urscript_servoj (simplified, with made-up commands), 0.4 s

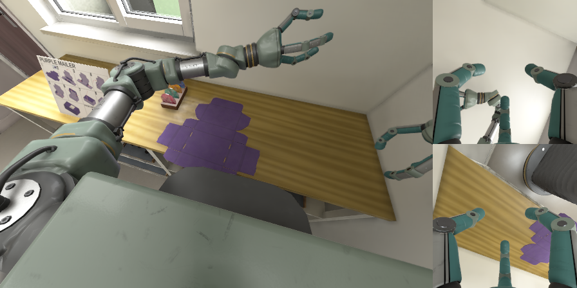R joints -12 132 2 125 140 -68 -40, 348 -380 328, 0 0 -100, 0 100 0, 75, tips 0 -45 146, 39 23 147, -39 23 147. L joints 77 24 -80 93 39 19 -102, 568 -123 484, 22 -92 32, 66 38 65, 74, tips 0 45 147, 39 -22 147, -39 -22 147. Torso joints 420. Base. Head 15 59. Camera 91 16 659, 49 13 -86, 26 -97 0
right: servoj([-0.2144, 2.3093, 0.0426, 2.1787, 2.4376, -1.1929, -0.6939])
right: rq_move(121)
right: set_thumb([0.000, -0.045, 0.146])
right: set_index([0.039, 0.023, 0.147])
right: set_middle([-0.039, 0.023, 0.147])
left: servoj([1.3500, 0.4270, -1.4015, 1.6237, 0.6875, 0.3366, -1.7746])
left: rq_move(123)
left: set_thumb([0.000, 0.045, 0.147])
left: set_index([0.039, -0.022, 0.147])
left: set_middle([-0.039, -0.022, 0.147])
set_torso([0.420])
set_base([0.000, 0.000, 0.0000])
set_head([0.2615, 1.0317])

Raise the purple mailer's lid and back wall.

right: servoj([-0.2158, 2.3095, 0.0429, 2.1796, 2.4353, -1.1909, -0.6930])
right: set_index([0.039, 0.023, 0.146])
right: set_middle([-0.039, 0.023, 0.146])
left: servoj([1.3907, 0.3882, -1.4167, 1.6222, 0.8688, -0.2039, -1.8492])
left: rq_move(122)
set_head([0.2595, 1.0319])
